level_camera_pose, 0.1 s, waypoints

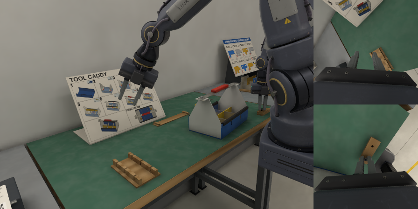R 501 366 1013, 1 100 0, 96 -1 -30, 9. L -105 185 674, -46 87 18, 88 47 2, 38. Base. Camera 1253, -2 30 95, 100 6 0
R625592503501600500596499470009 L474546418454587518588547502038 B500500500

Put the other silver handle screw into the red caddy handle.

R625590503500600500596500470000
